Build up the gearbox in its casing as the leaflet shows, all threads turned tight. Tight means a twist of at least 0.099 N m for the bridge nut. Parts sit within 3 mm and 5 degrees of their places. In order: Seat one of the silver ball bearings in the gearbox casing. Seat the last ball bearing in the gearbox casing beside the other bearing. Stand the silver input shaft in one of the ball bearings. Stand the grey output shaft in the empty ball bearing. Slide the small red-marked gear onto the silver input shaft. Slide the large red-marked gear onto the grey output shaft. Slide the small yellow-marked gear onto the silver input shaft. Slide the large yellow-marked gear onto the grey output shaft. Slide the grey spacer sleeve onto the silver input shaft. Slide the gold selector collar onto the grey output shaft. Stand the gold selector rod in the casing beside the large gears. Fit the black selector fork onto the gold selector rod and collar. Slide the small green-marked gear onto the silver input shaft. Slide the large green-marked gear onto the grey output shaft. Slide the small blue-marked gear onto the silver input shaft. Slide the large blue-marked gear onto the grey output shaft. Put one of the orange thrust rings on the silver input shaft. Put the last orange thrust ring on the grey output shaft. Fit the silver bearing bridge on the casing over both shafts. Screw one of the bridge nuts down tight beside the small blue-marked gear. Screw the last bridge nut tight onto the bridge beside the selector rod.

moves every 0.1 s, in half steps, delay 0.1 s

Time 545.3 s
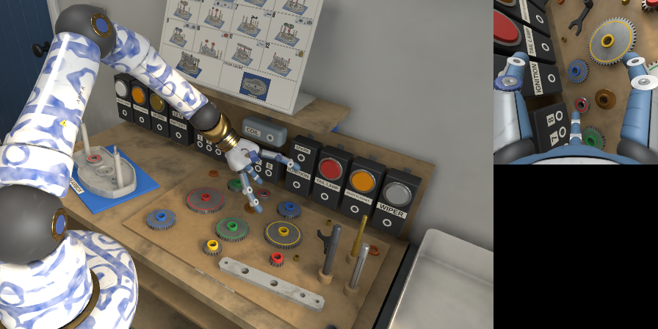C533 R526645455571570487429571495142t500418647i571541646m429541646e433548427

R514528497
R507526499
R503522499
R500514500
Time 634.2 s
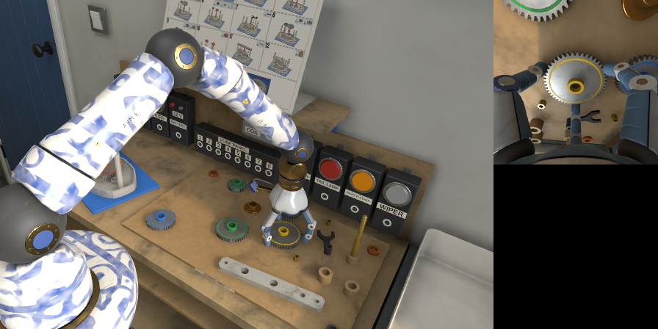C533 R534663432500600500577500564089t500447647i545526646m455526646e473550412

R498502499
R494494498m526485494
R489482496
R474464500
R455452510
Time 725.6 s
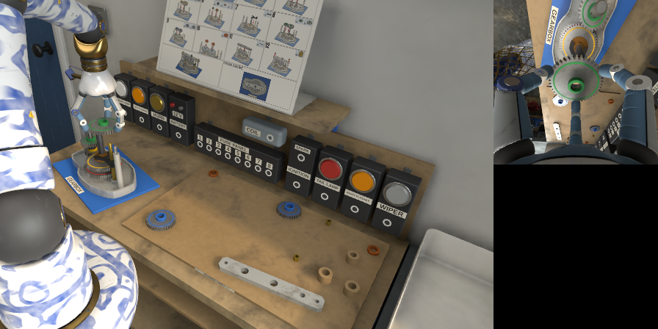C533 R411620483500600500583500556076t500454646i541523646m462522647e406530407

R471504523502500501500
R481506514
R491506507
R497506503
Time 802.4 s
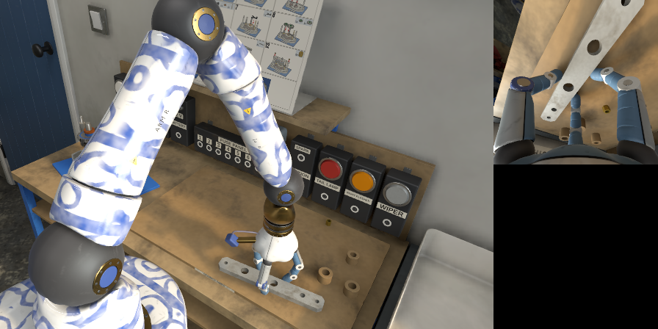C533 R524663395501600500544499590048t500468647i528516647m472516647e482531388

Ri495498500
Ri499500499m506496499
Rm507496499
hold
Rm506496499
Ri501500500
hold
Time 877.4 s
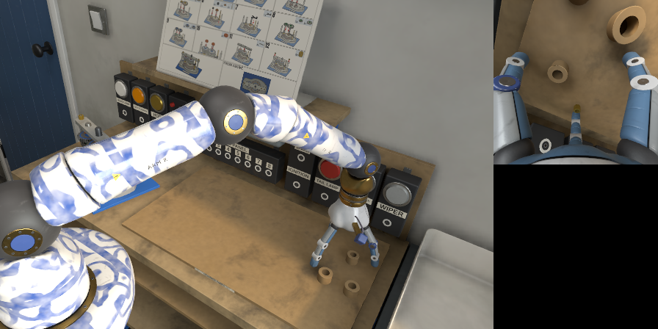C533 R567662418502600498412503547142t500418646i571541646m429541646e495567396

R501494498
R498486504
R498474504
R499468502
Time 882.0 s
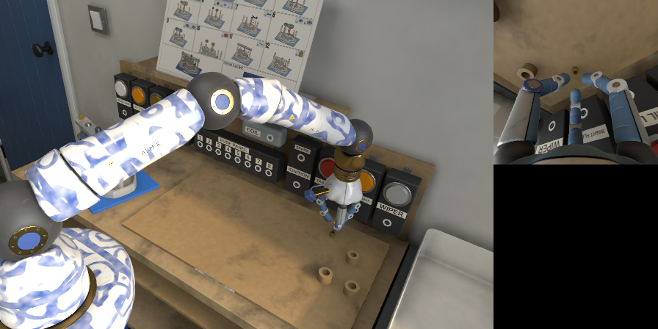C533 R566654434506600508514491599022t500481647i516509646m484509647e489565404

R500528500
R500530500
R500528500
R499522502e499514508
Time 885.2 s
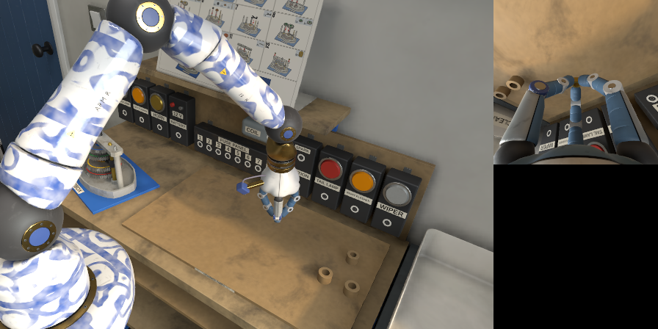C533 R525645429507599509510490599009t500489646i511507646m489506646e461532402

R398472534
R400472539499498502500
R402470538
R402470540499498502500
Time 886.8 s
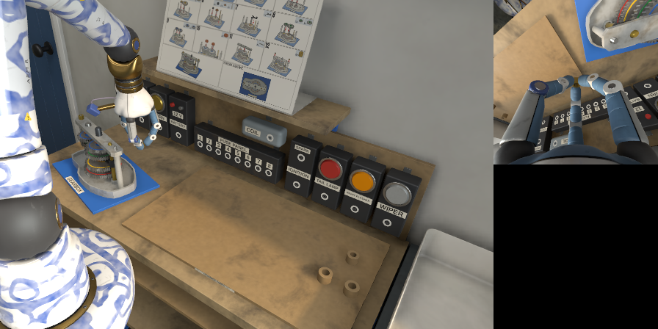C533 R439620463506599509504491599009t500489646i511507646m489506646e418516390

R438506525
R462512515
R480514507
R493508501
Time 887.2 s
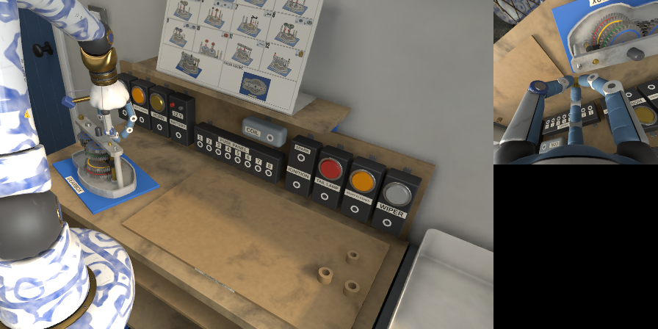C533 R425621468506599509504491600009t500489646i512507646m489506646e413518393

R498504499
hold
hold
hold
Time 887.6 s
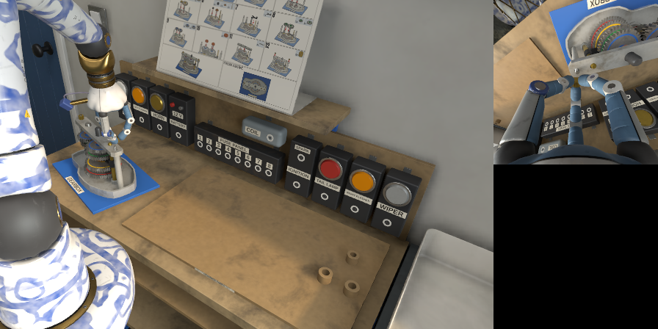C533 R424622469505599509504491600009t500489646i512507646m489506646e413518393

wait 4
R495506502494500504500
R492512503489500506500
R495514502
R497510501497500503500
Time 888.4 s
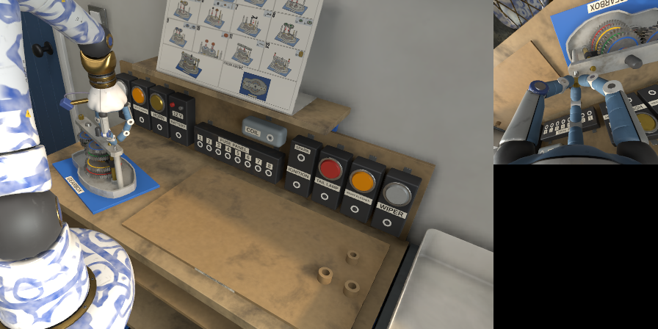C533 R423623469503600505504495600009t500489646i512507646m489506646e413520396

R498506499
hold
hold
R501500498
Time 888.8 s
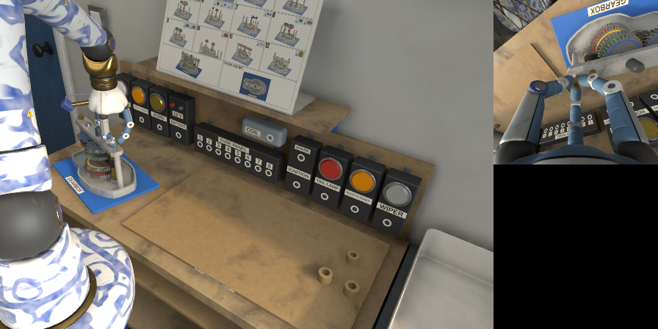C533 R423625469502600503504497600009t500489646i512507646m489506646e412521398

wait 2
R500500500
R500504500
R500508500
R500512500
R500512500
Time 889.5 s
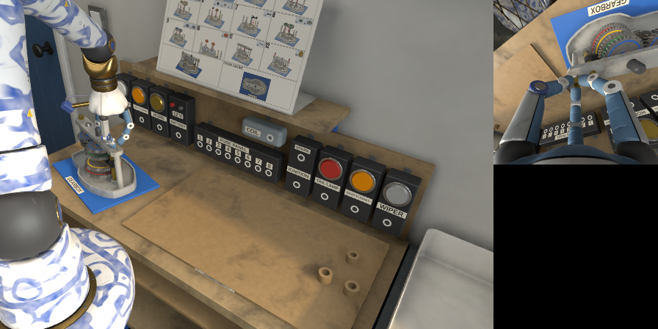C533 R423626469502600503504497600009t500489646i512507646m489506646e412521398

R500508500
R500500500
hold
hold
Rt500507496m507497497
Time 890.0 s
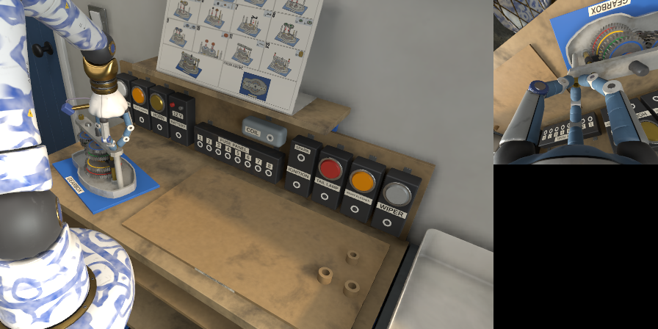C533 R423627469502600503504497600009t500489646i511506646m489507646e412521399

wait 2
R502502501497512501500
R504502502493530501500t500509495i489493493m511494494
R503502503495558502500t500510495i487492493m512493494
R501502503499584502500i486493492m511492494
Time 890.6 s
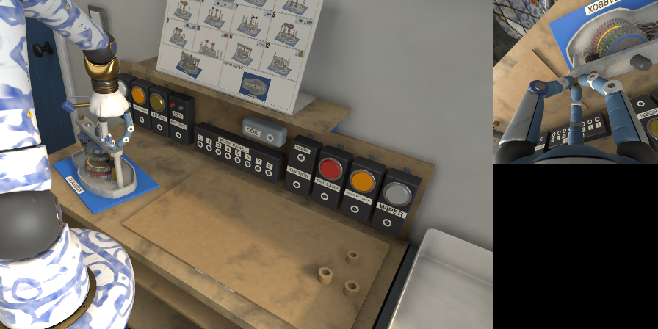C533 R423627469501600500527500596008t500489646i512505646m491506646e411522400

R502502501499596502500i486495493m510493495
R502502501500596500500t500511494m510493494
R502502501500598500500
R502502501500598500500e471510503
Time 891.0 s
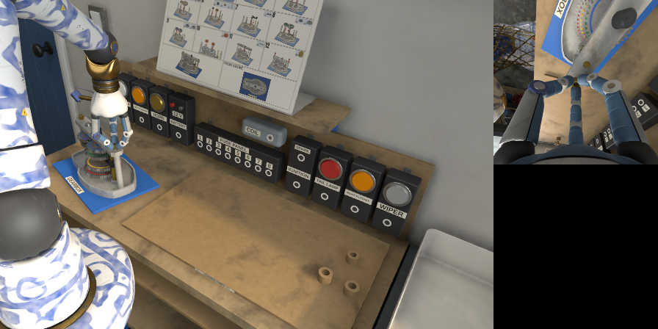C533 R423627469500600500583500555008t500488646i512505646m490506646e407524401

R502502501500598500500
R502502501500598500500
R504502500500598500500
R504502500500598500500
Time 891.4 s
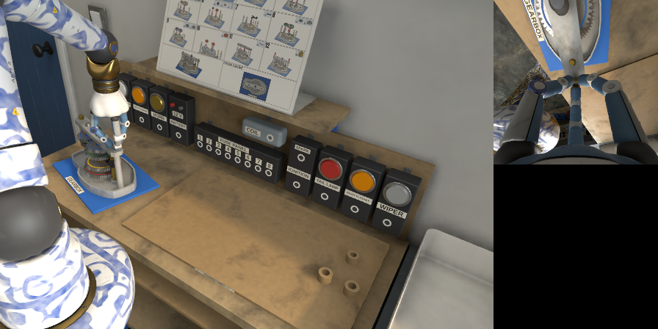C533 R423627469500600500600500495008t500488646i511505646m490506646e402525401

R503502499500598500500e466514504
R504502500500596500500
R504502500500596500500
R504502500500590500500
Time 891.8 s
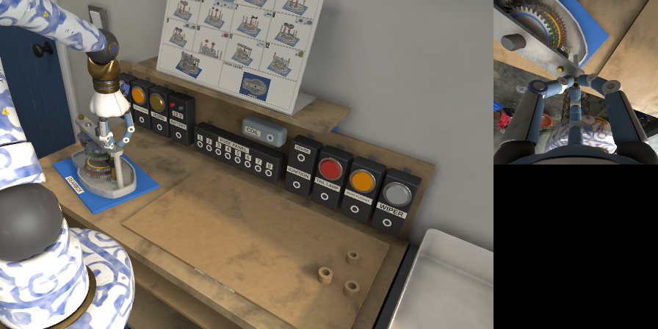C533 R423627469499600500571500430008t500488646i511505646m489505646e396528402

R503502499500558500500
hold
R503502499498504499500
hold
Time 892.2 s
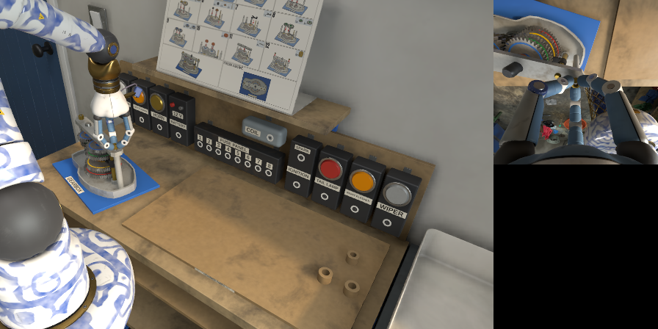C533 R423627469499600500544501410008t500488646i510506646m489505646e393530402

hold
R500500500
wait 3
R503500499t500510495i490495494m510495494
R504502500500498500500t500504498i496498498m504498498
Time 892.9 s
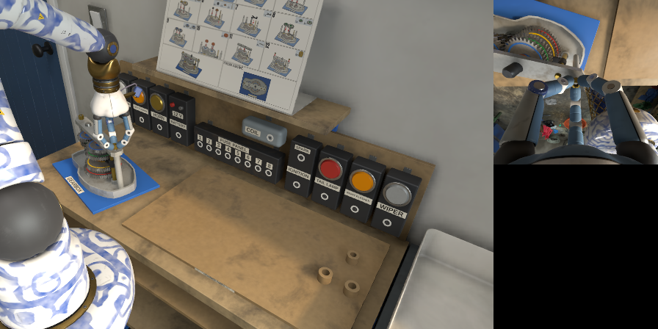C533 R423627469499600499543500410008t500488646i510506646m489505646e392530403

R503502499500488500500t500499500i501500500m499500500
R503502499500474500500i501501500m499500500
R503502499500442500500t500499500i502501500m499501500
R501500498500410500500t500498500i502501500m499502500
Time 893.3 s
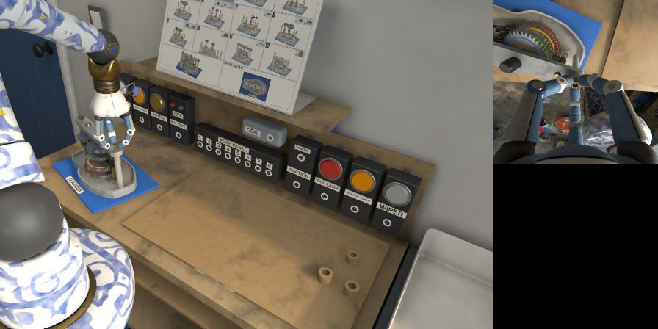C533 R423628469499600499557500418011t500486646i512506646m487506647e393530403

R501498498502398501500t500497499i503502500m498502499
R500498500502394501500t500498499i502501500
R500500500500394500500m499501500
R500500500500394500500e522492498
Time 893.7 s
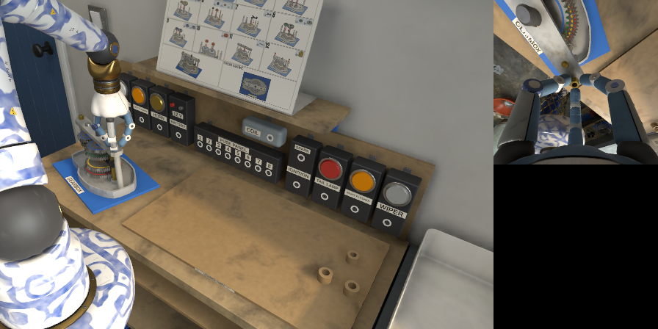C533 R423628469500600500598500481017t500483646i514508646m485508646e401526402

R500498500500394500500t500500501i501501501m499501501
R500498500500394500500t500499501
R500500500500396500500
R500500500500396500500
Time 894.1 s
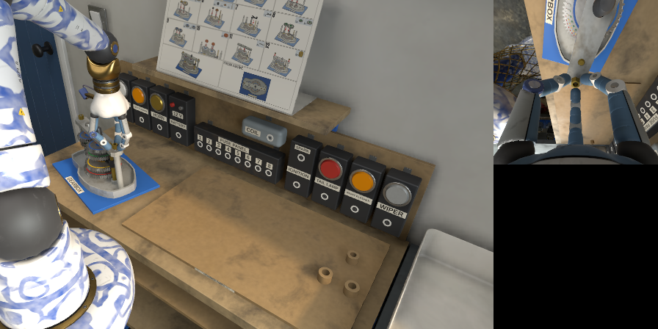C533 R423628469500600500582500557019t500482647i515509647m485509647e406524401

R500500500500396500500i501500500
R500500500500394500500
R501498498500394500500
R501498498500394500500
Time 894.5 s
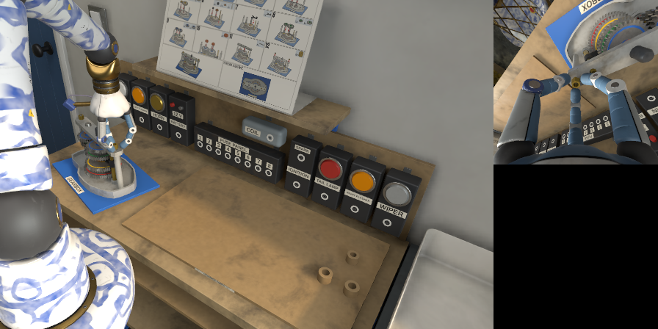C533 R423628469501600500507500600020t500482647i516509647m484509647e413522401

R500500500500394500500e515498500
R500500500500394500500
R500500500500396500500
R500500500500394500500
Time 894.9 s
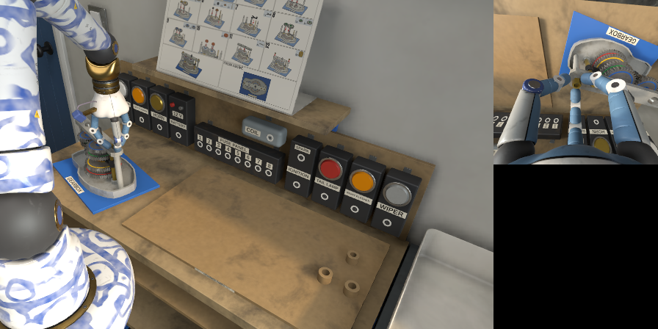C533 R423628469500600500442500581020t500482647i516509647m484509647e416522400

R500500500500394500500
R500500500500394500500
R500498500500394500500
R500498500500396500500
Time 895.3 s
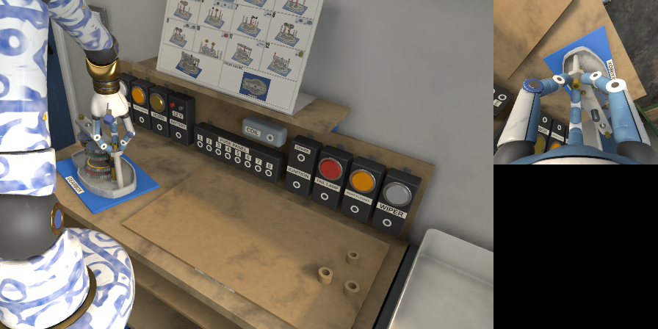C533 R423628469500600500401500515020t500482647i516509647m484509647e421521400

R500500500500394500500e513500501
R500500500500394500500
R498500499500394500500
R503500499502404501500
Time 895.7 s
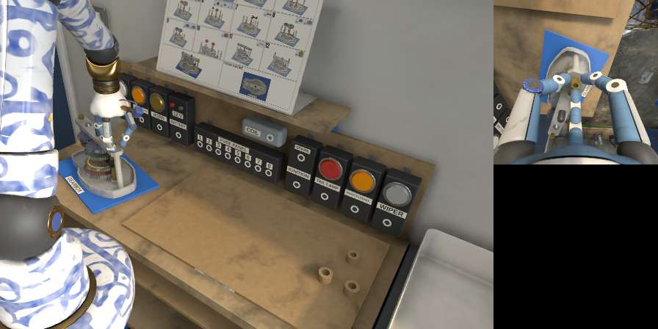C533 R423628469500600500427500432020t500482647i516509647m484509647e426521401

R501500498502440501500
R500500500500476500500
hold
hold
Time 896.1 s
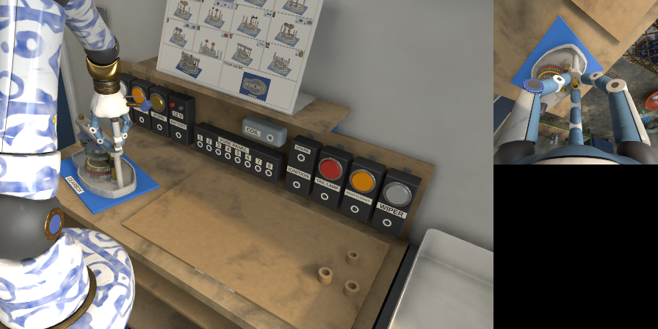C533 R423628469500600500448500414020t500482647i516509647m484509647e428521401

R500498500500504500500t500503500i497499500m503499500
R500498500500508500500t500505500i495498500m504498500
R500500500500512500500t500505500i495498500m505498500
R500500500500522500500t500505500i495497500m505497500
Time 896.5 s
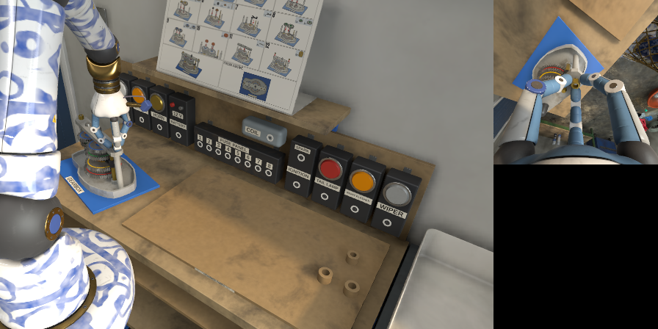C533 R423628469500600500445500417014t500486647i513508647m487508647e428521401

R500500500500556500500t500505500i495497500m500500499
R500500500500588500500t500501499i498499499m502498499
R500500500500604500500t500505497i493496496m507495496
R500500500500606500500t500509495i488493492m513492493
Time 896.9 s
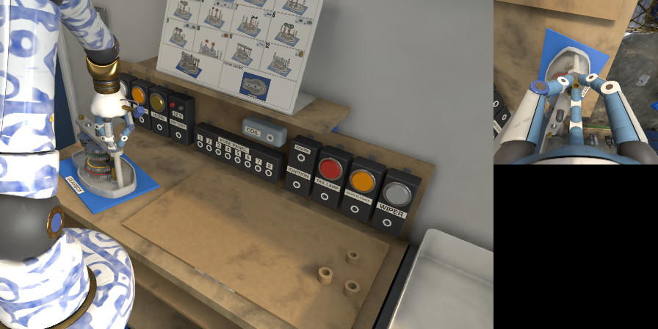C533 R423628469500600500412500452010t500487647i511506648m488508647e426521401

R500500500500606500500t500511494i485492490m515490491e474500500
R500500500500606500500
R502498501500606500500i485493491
R502498501500606500500m513491492
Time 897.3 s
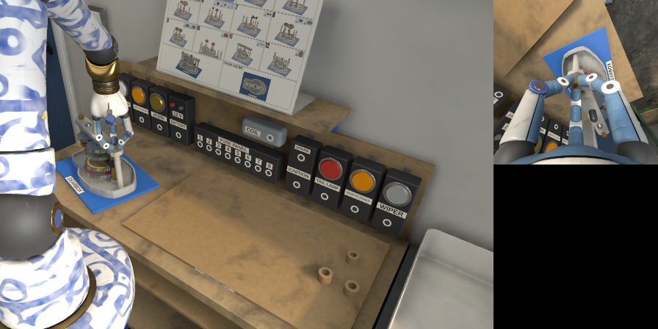C533 R423628469500600501405500530008t500489646i510506646m489507646e421521400

R502498501500604500500
R502498501500606500500
R502498501500606500500
R502498501500606500500e473504502
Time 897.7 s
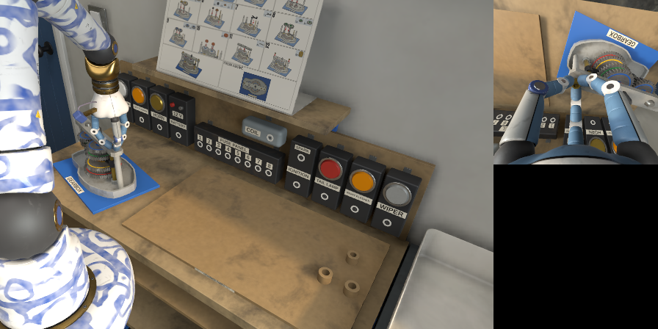C533 R423628469501600500463500593008t500489646i511506647m490507646e416522401

R502498501500608500500
R502498501500608500500
R504498502500606500500
R504498500500604500500
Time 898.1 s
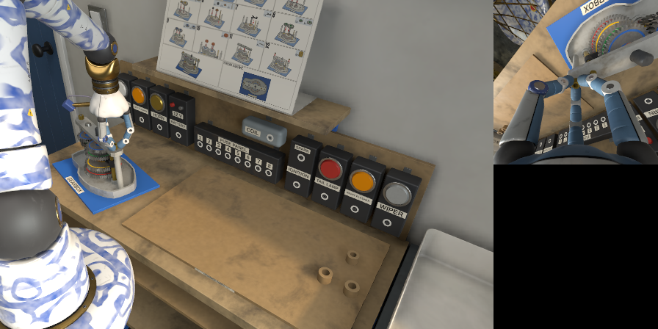C533 R423628469501600500533500595008t500488646i511505647m490506646e412522401

R503498499500606500500
R503498499500606500500e471508501
R503498499500606500500
R503498499500604500500
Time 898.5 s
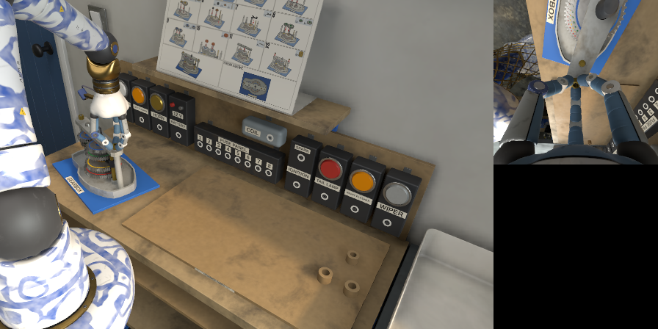C533 R423628469500600499590500543008t500488646i511505646m490506646e406524401

R503500499500606500500
R503498499501606498500
R503498499501606498500i485495492m512493493e465514501
R503500499500606500500
